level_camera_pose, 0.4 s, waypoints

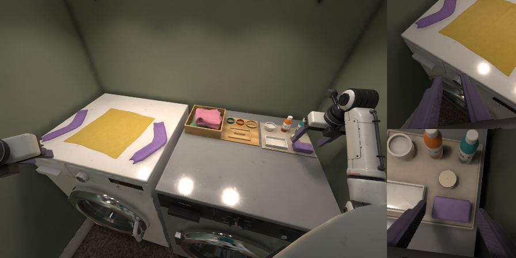R 465 461 472, 9 93 35, 97 0 -25, 86. L -438 356 301, -31 74 59, 89 0 46, 32. Head -27 40. Camera 523, 0 64 77, 100 0 0
R616615368509593535597500475086 L390589325469574559589500546032 E500500

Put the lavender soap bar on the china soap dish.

R617622370509593535597500475086 E501499
